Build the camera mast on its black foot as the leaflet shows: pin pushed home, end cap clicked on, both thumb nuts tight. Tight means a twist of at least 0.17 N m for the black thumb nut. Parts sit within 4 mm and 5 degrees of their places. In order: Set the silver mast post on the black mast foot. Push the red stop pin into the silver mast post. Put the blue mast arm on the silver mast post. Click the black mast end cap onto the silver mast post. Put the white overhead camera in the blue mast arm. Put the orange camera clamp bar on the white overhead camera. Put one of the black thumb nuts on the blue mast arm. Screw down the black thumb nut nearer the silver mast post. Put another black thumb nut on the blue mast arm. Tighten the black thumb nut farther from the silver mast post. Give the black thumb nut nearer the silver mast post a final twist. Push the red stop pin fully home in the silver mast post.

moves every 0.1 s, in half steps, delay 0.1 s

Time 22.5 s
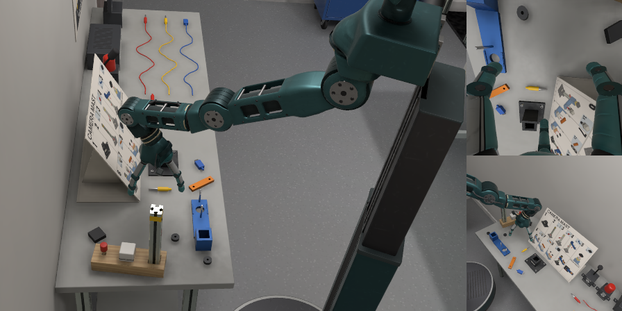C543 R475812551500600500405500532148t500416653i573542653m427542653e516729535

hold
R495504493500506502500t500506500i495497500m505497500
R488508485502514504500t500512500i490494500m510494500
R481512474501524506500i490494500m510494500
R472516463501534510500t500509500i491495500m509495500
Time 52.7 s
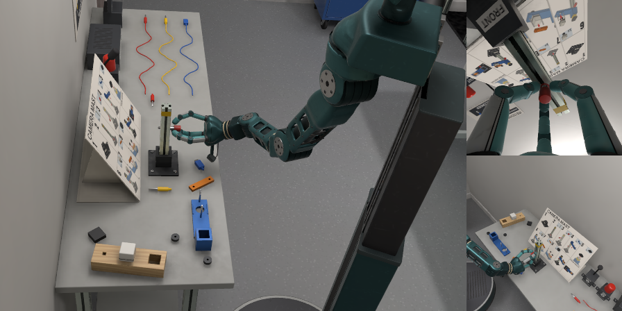C543 R488804600400496491508413451025t500480652i518510652m480512652e569759543

Rm500500501
Rm501499500
hold
hold
R516500502t500494501i506503500m495503500
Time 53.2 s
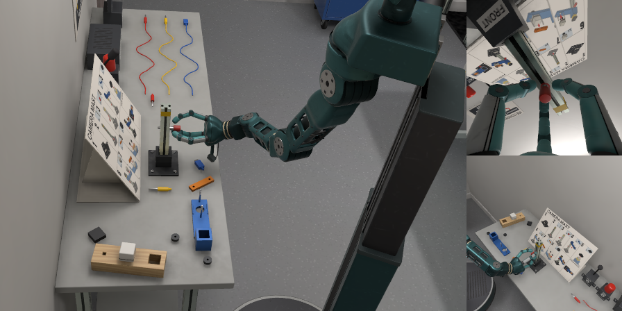C543 R488804600400496491508413451032t500476652i521512652m479512653e569759543

R534500502t500488500i510506500m490506500
R544500499505498494500t500484500i514508500m486508500
R543500493511494487500t500482500i516509500m484509500
R533500473521488474500t500483500i516509500m484509500
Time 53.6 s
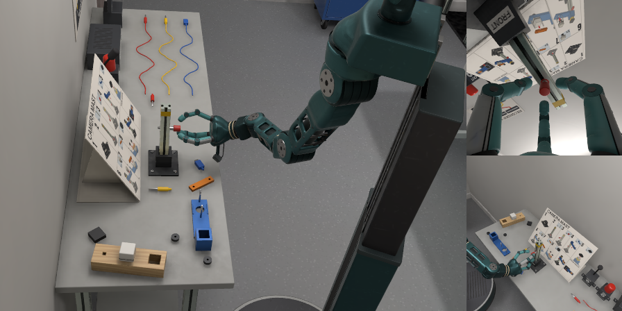C543 R493804600400498490507414450051t500465652i529517652m471517653e572760541

R524504448528482461500t500488500
R519506420531478453500i507504500m493504500
R519508401533476451500
R518510389533476453500
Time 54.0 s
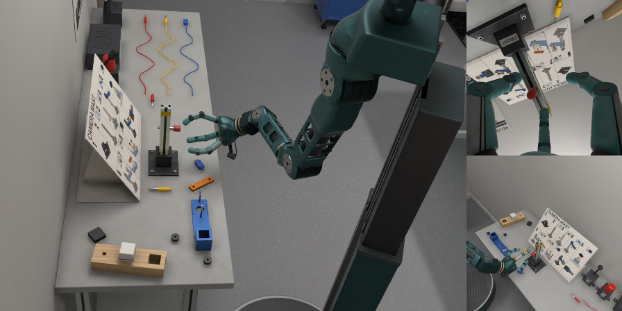C543 R499805590405526481492424435085t500448652i544525652m456525653e575765529

R519510385533476453500
R517510385531474455500
R517510385529474457500
R517512385527474457500
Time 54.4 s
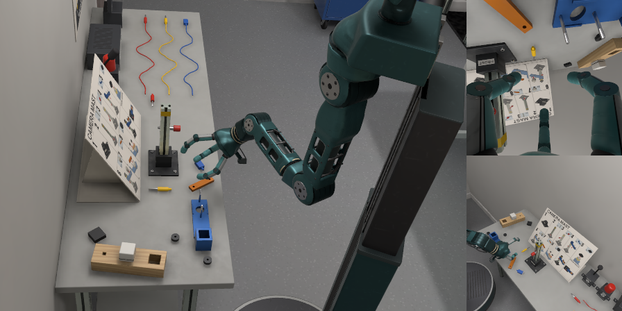C543 R504809566424561477483447417088t500448652i545526652m455526653e582767511

R517514385527474455500
R517514385527472455500
R519516385527470457500
R518518393525470456500
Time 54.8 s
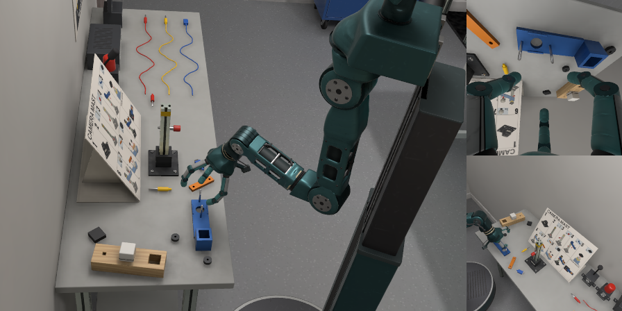C543 R509812542453586481486471405088t500448652i545526652m455526653e591766506

R515520401525470456500
R509520418522474460500
R507520438518476466500
R505520458513482471500
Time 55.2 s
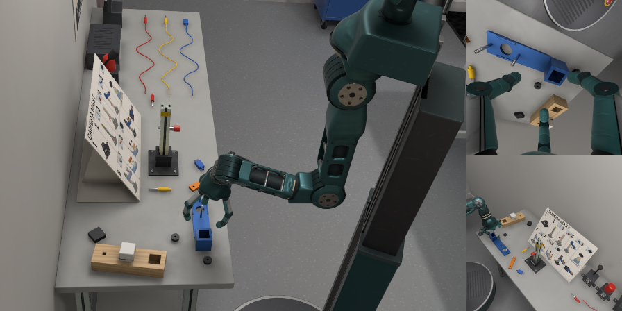C543 R513816522483598493500493400088t500448652i545526652m455526653e588767510

R503518472511486477500
R502518486
R500518496500496496500
R500512500
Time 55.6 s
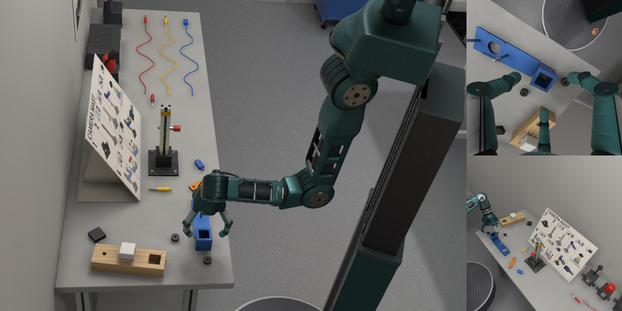C543 R514820516499600500509501400088t500448652i545526652m455526653e581767510

hold
hold
R500500500
hold
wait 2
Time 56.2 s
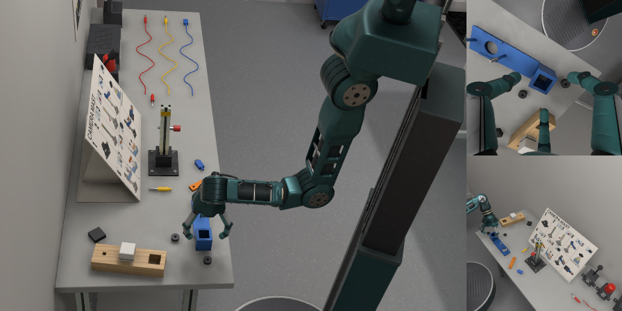C543 R514821516500600500510500400088t500448652i545526652m455526653e581767510

R500510502t500503500i498499500m502499500
R500520502t500505500i496498500m504498500
R500530502t500505500
R498536500t500505500i496498500m504498500
R500536500t500505500i496497500m504497500
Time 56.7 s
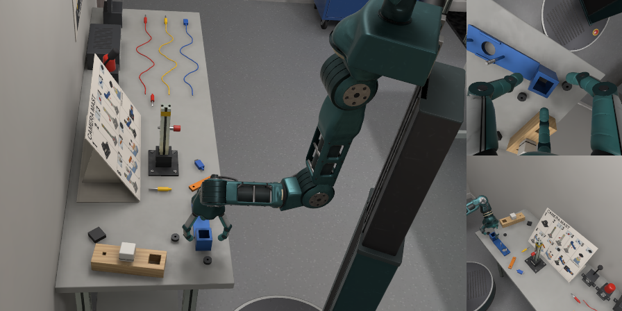C543 R514825516500600500510500400081t500452652i543525652m458525653e581767510

R500532500t500505500i496497500m504497500
R500522500t500505500i496497500m504497500
R500514500t500505500i496497500m505497500
Rt500505500i496497500m505497500
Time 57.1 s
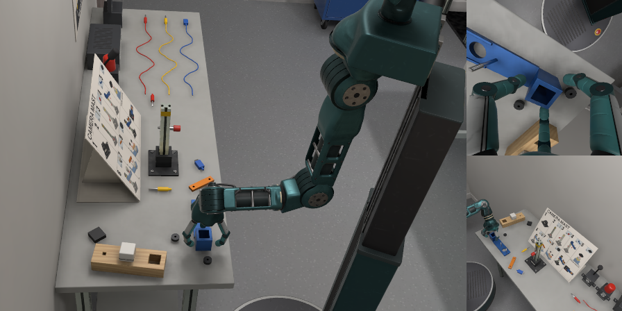C543 R514832516500600500510500400070t500458652i538522653m462522653e581767510

Rt500505500i496497500m505497500
Rt500505500i496497500m505497500
Rt500505500i495497500m505497500
Rt500505500i495497500m505497500
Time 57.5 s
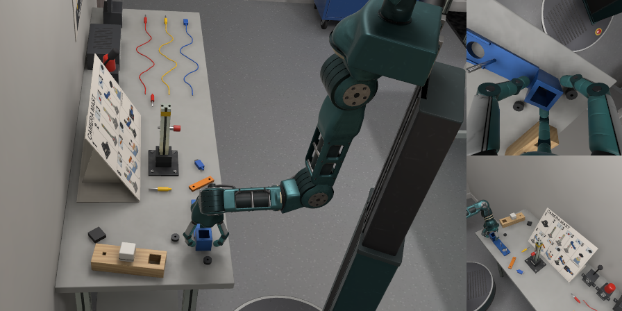C543 R514833516500600500510500400058t500464652i533519653m467519653e581767510

Rt500505500i495497500m502499500
Rt500505500i495497500m500500499
Rt500504499i495497498m507496498
Rt500513495i483490493m520489492
Rt500521491i472484486m530482486
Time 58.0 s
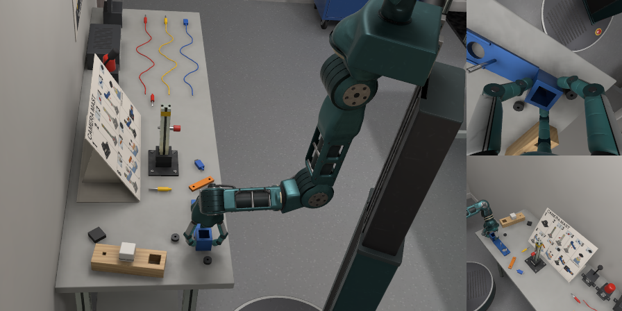C543 R514833516500600500510500400049t500469653i529517653m470517653e581767510

Rt500524489i469482483m533481482
Rt500522490m532482483
hold
Rt500519491i469483483
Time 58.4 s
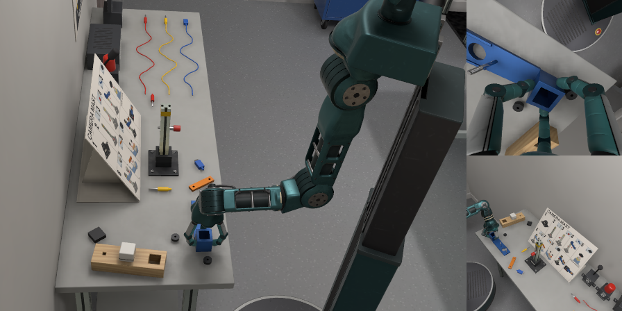C543 R514833516500600500510500400044t500473651i528516652m472516652e581767510

R500498500502500500500i469483483
hold
hold
R500480500
R498462502i469483483m532483483
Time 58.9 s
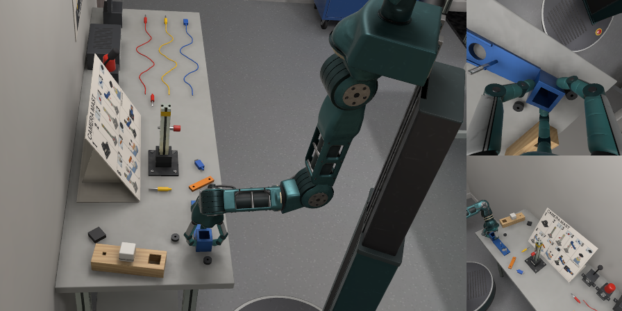C543 R514833516500600500510500400044t500473651i528516652m472516652e581767510

R487444509500496500500i469484483m532483483
R476430515500494500500i468484483m532483483
R459418528502490500500i468484483m532483483
R446414538502488500500i468484483m532483483
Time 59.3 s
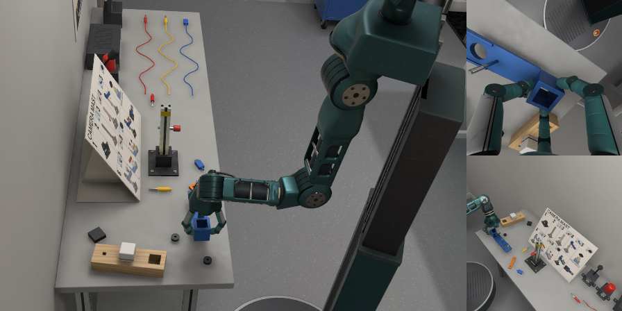C543 R511820518500600499513499401044t500473651i528516652m472516652e579767510

R434412547502488500500i468484483m533484483
R428412554502490500500i468484483m533484483
R425414560502490500500i468484483m533484483
R427416562502490500500i468485483m533484483
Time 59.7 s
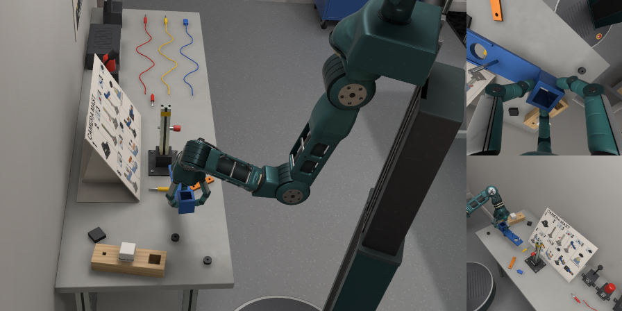C543 R499804527500600500520500402044t500473651i528516652m472516652e566765510

R428418567502492502500i468485483m533484483
R430418571502492502500i468485483m533484483
R437420578i468485483m533484483
R444422584504496502500i468485483m533484483
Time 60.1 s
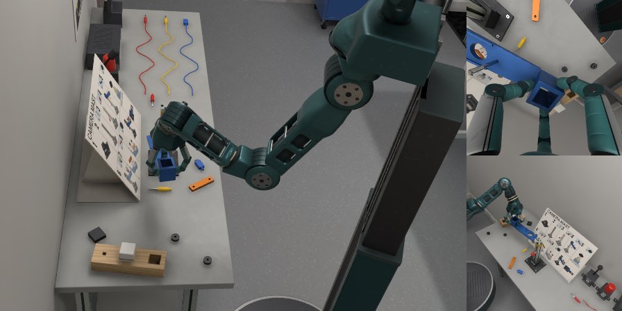C543 R482785543500600499527499404044t500473651i528516652m472516652e547759516

R454426592504500502500i468485483m533485483
R467430599i467485483m533485483
R482438609502506500500i467486483m533485483
R496448614504510500500i467486483m533485483
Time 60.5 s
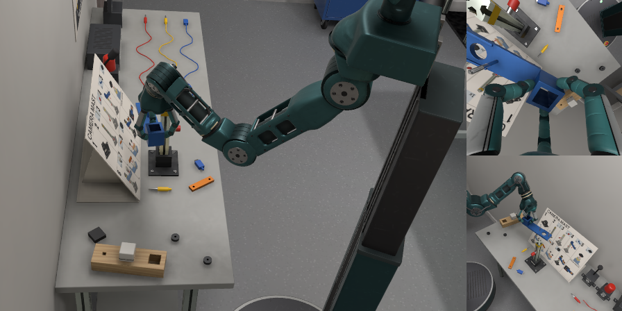C543 R473771563500600500527500404044t500473651i528516652m472516652e532749526

R508462614502512500500i467486483m534485483
R518476609502512500500i467486483m534485483
R524488597502514500500i467486483m534485483
R523498583502514500500t500519492i467486483m534485483
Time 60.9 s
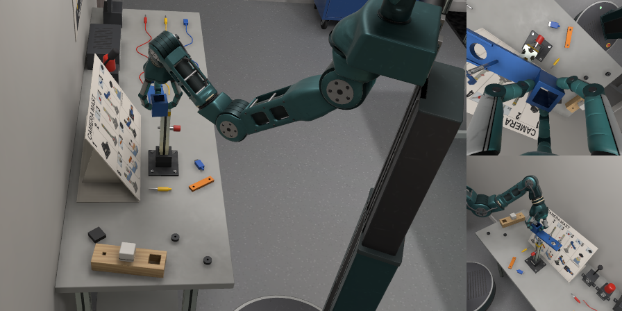C543 R475764586500600500519500402044t500473651i528516652m472516652e528740539

R519508564500514500500i467486483m534485483
R515514546500512500500i467486483m534486483
R509518525500508500500i467486483m534486483
R505516509i466486483m534486483
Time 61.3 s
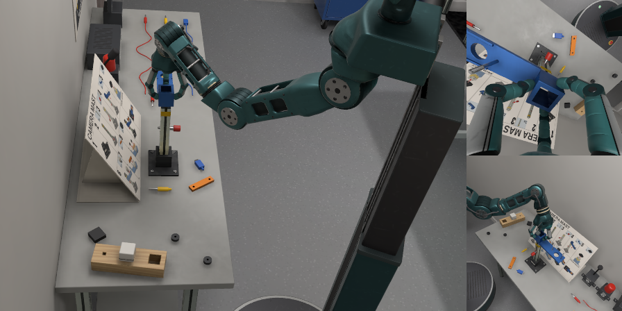C543 R478767599501600499510499400044t500473651i528516652m472516652e529737547

R500508500t500518491i466486482m534486482
R500500498504500502500i466486482m534486482
Ri466487482m534486482
R500498498502500500500t500518492i466487483m534486483
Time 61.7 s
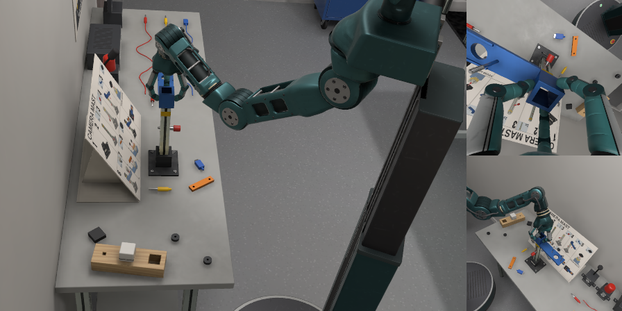C543 R479769600500600499509499400044t500473651i528516652m472516652e529737548

Ri466487482m534486482
Ri466487482m534486482
Ri466487482m534486482
Ri466487482m534486483
R502496500502500500500i466487482m534486483
R502498498504500500500i466487482m534486483
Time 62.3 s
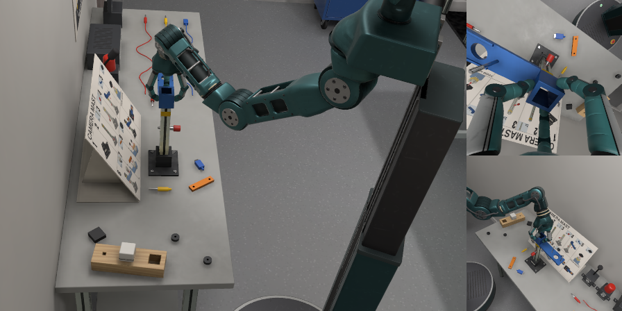C543 R478769600500600499509499400044t500473651i528516652m472516652e529737547

R500500498506500501500t500517492i466487483m534486483
R500500498506500503500i466487482m534487482
R500498498i466487482m534487482
R500502498i466487483m534487483
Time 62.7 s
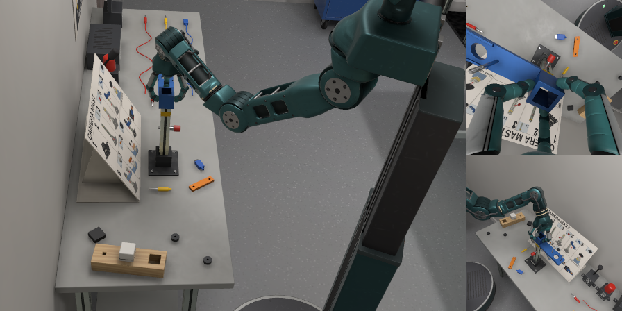C543 R478769599499600502509502400044t500473651i528516652m472516652e530739546

R500506500502498500500i466488482m534487483
R502510500i466488482m534487483
R502510500i466488482m534487483
R500510498i466488483m534487484
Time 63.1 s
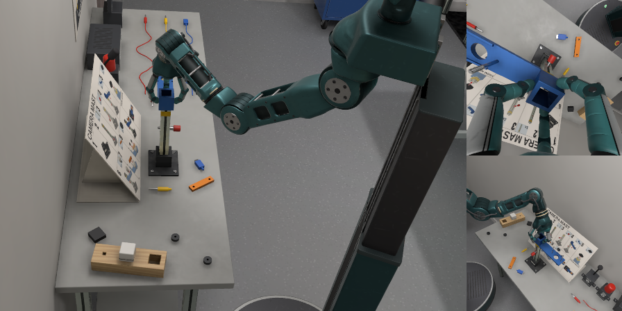C543 R478771599499600502510502400044t500473651i528516652m472516652e531740546

R500508500i466488483m534488484
R500508500t500517493i466488483m534488484
R502508500i466488483m534487483
R502510498i466488483m534487483
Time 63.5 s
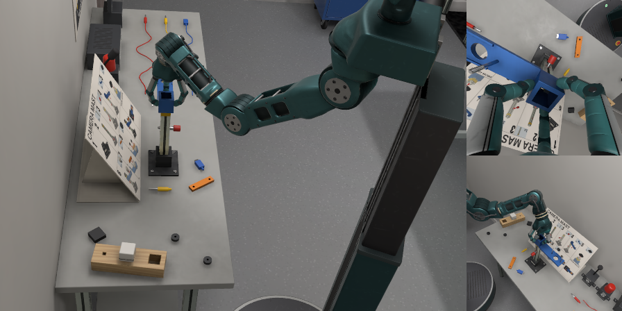C543 R478774600499600502510502400044t500473651i528516652m472516652e531740546

R500508498i466488483m534488484
R500508500i466488483m534488484
R500508500i466488483m534488484
R502510500t500516493i466488483m534488484
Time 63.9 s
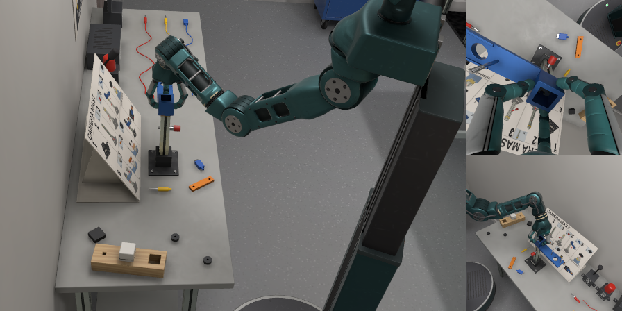C543 R478776600499600502510502400044t500473651i528516652m472516652e532741545

R500510498i466489483m534488483
R500510498i466489483m534488484
R500508500i466489483m534488484
R502508500i466489483m534488484
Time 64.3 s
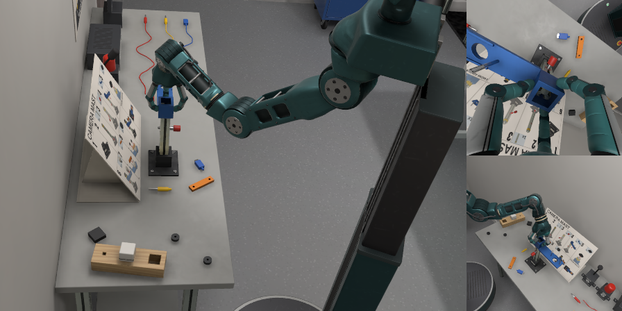C543 R478779599499600502510502400044t500473651i528516652m472516652e532742545

R502508500i466489483m534488483
R500508500i466489483m534488483
R500508500i466489483m534488484
R500508500i466489483m534488484
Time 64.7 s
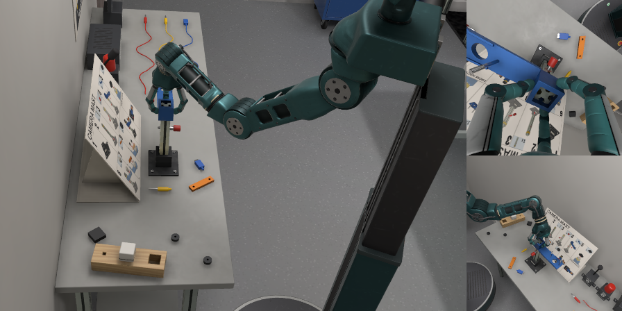C543 R478781600499600502510502400044t500473651i528516652m472516652e533742545

R500510498i466489483m534488484
R500510498i466489483m535488483
R500510498i466489483m535489483
R500508500i466489483m534489484
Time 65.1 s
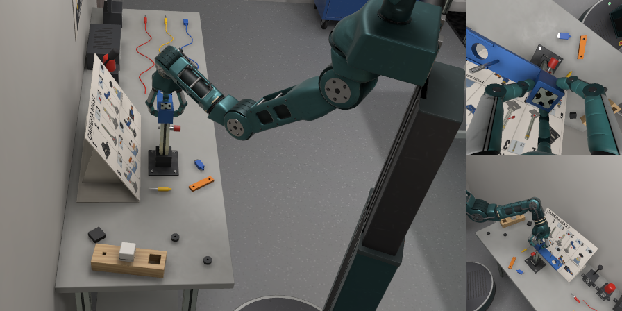C543 R478784599499600502510502400044t500473651i528516652m472516652e533743544

R502508500i466489483m534489484
R502508500t500515493i465489483m535489483
R502510500i465489482m535489483
R500510500i466490483m535489484
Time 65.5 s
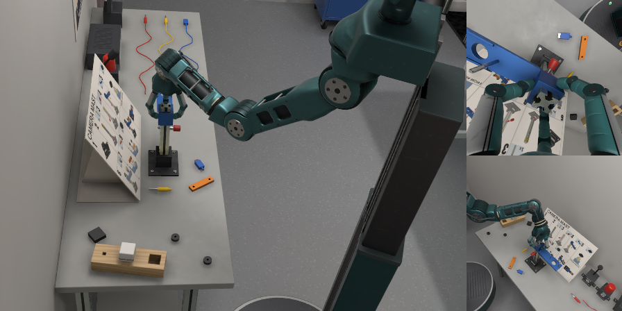C543 R478786600499600502510502400044t500473651i528516652m472516652e534743544

R500508500i466490483m534489484
R500508498i466490483m534489484
R500510498i465490482m535489483
R500510498i465490482m535489483
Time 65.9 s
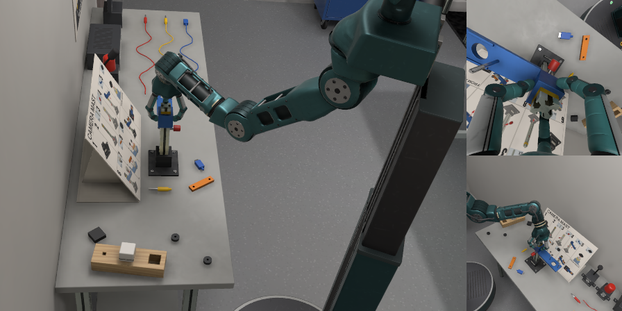C543 R478789599499600502510502400044t500473651i528516652m472516652e534744544

R500508500i465490483m535489484
R500508500i465490483m535489484
R502508500i465490483m535490484
R502508500t500515494i465490483m535490484
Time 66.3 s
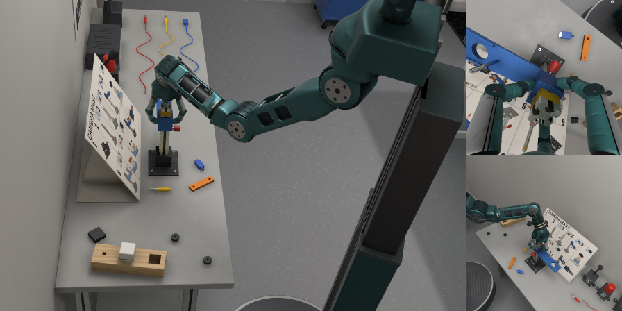C543 R478792599499600502510502400044t500473651i528516652m472516652e534744543

R500504500i465490483m535490484
Ri465490483m535490484
Ri465490483m535490484
Ri465490483m535490484
Rt500514494i465491483m535490484
Ri465491483m535490484
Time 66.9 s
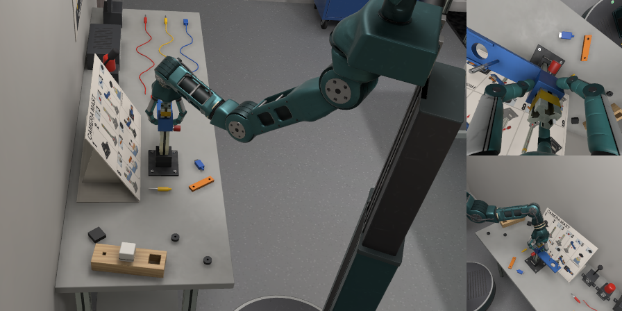C543 R478792599499600503510503400044t500473651i528516651m472516652e534744543

Ri465491483m535490484
Ri465491483m535490484
R500504500t500511495i472490487m528489488
R500502500t500504499i488497497m512497497
R502498502t500499500i500500501m500500501
Rt500499500i501500500m499500500
Rt500498500i501501500m499501500
Rt500498499i501501499m499501499
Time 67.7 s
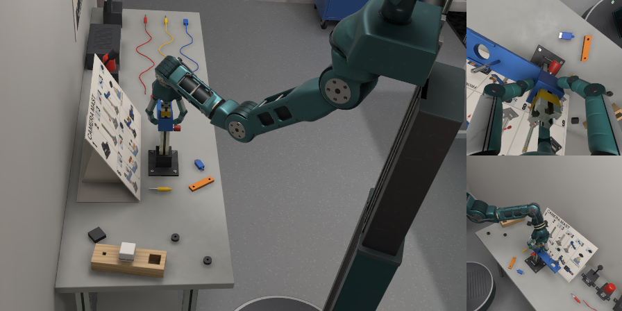C543 R479792600499600503510503401049t500471652i530517652m469518653e534744543

Rt500494500i504502500m497502499
Rt500490500i508505500m493504499
Rt500491501i506504501m493504500
R500498500t500493501i503502501m497502501
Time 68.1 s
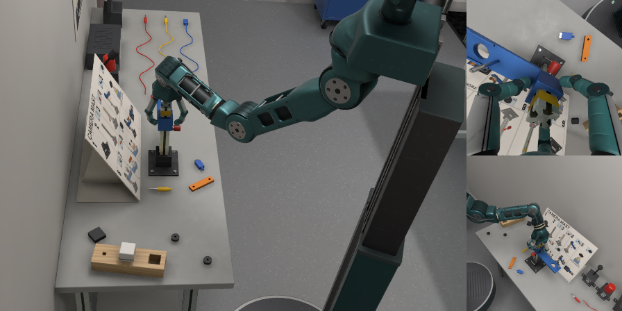C543 R479792600499600503510503401061t500464652i534520652m465520652e535744543

Rm500500501
hold
hold
R500482500t500495500i504502500m496502500
R500464500t500493500i505503500m495503500
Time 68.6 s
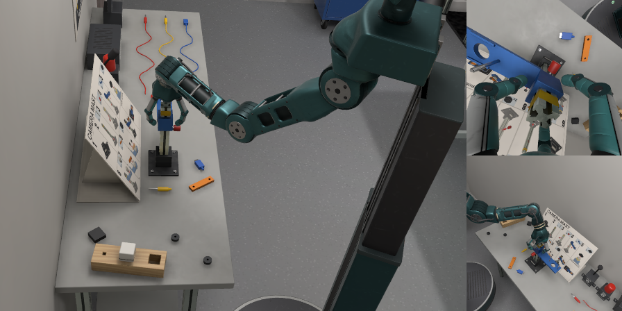C543 R479792600499600503510503401067t500459652i536521653m464521653e535744543

R500444500
R498432496500498500500
R488426481500492498500
R477432457500484496500
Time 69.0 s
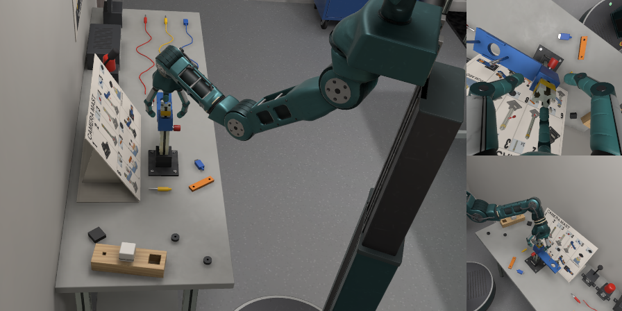C543 R479781600499600503510503401078t500452652i541523653m459524653e533743544

R462458427500478498500
R451486400500474498500
R448506388500476498500
R450514388500478498500
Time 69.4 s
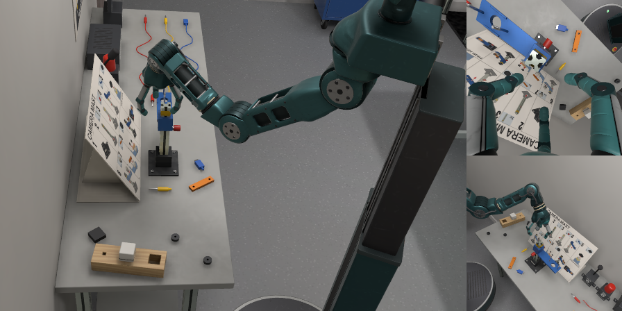C543 R471772586500600504525504403078t500452652i541524653m459524653e529742538

R452520388498480498500
R452522388498480500500
R454524390498480500500
R454528390498480500500
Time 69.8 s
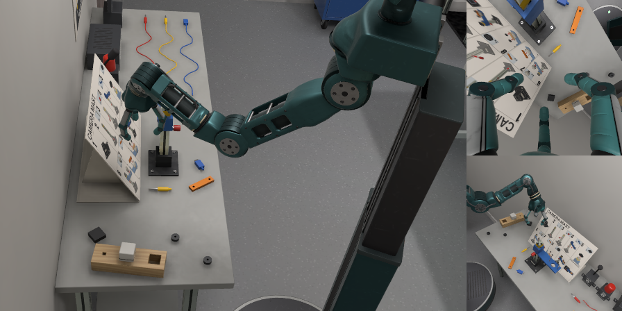C543 R461775562501600504539503408078t500452652i541524653m459524653e526744527

R449532392498478500500
R447534394498478502500
R448538402498480502500
R449540412496482502500
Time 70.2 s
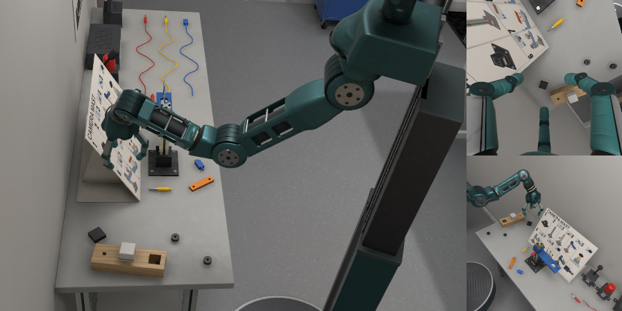C543 R451782539500600503553503415078t500452652i541524653m459524653e523743516

R452538426496482500500
R456536439496484500500
R463530452496488502500
R472522463498490502500
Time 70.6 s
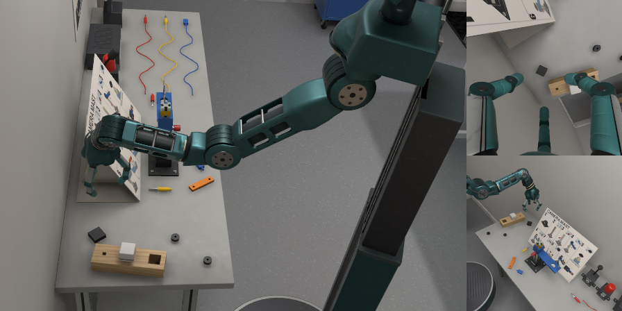C543 R441790523501600501563500423078t500452652i541524653m459524653e517737509

R484512480
hold
hold
hold
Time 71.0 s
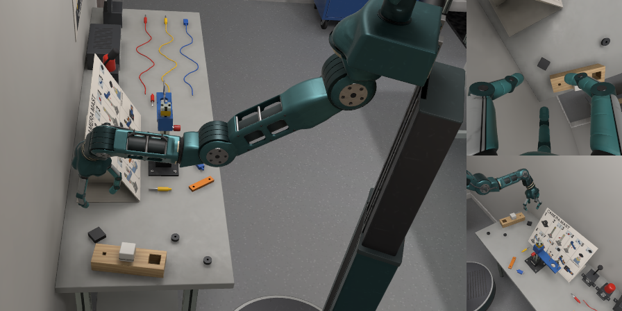C543 R437793517501600500567500426078t500452652i541524653m459524653e514733507

hold
R500500500
hold
R498502500
hold
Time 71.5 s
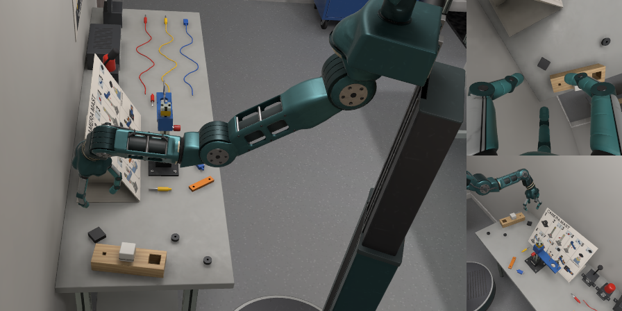C543 R437793518500600500567500426078t500452652i541524653m459524653e515734507

hold
hold
R500502500
R500512500e502514502
R500526500e502528502
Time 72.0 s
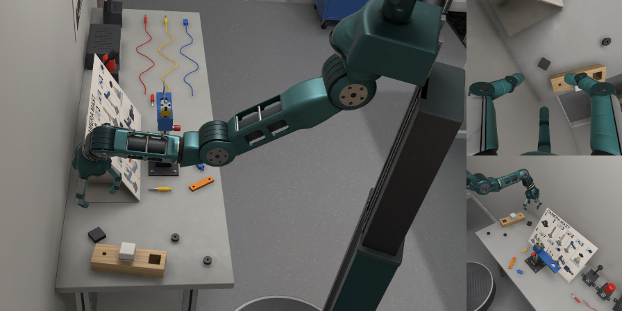C543 R437794518500600500567500426078t500452652i541524653m459524653e514733507

R500540500e502540502
R500548500e500544502
R500556500e500546502
R500552500e500546502
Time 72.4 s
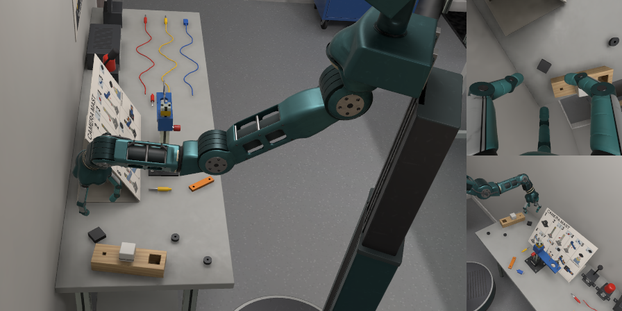C543 R437803518500600500567500426078t500452652i541524653m459524653e514740507

R500548500e500546502
R500544500e500546500
R500544500e502546500
R500544500e500546500
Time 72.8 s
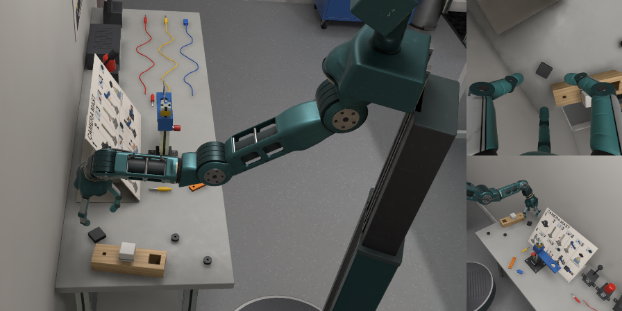C543 R437813518500600500567500425078t500452652i541524653m459524653e514750507

R500546500e500546500
R500546500e500546502
R500544500e502546502
R500542500e502546500
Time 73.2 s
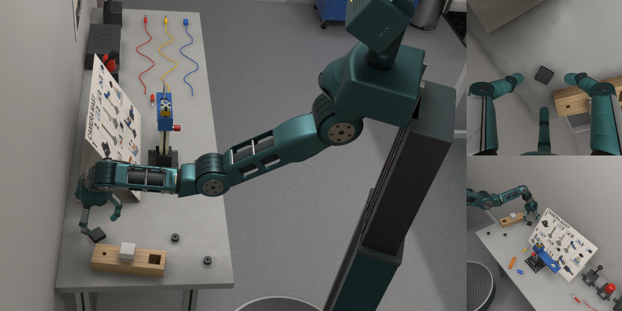C543 R437823518500600500567500426078t500452652i541524653m459524653e514760507

R500536500e502546500
R500526500e502540500
R500512500
hold
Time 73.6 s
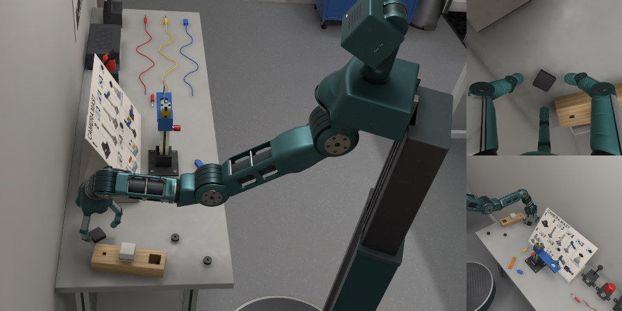C543 R437830518500600500567500425078t500452652i541524653m459524653e514769507

hold
hold
hold
R500512500t500505500i496497500m504497500
R502524498498500502500
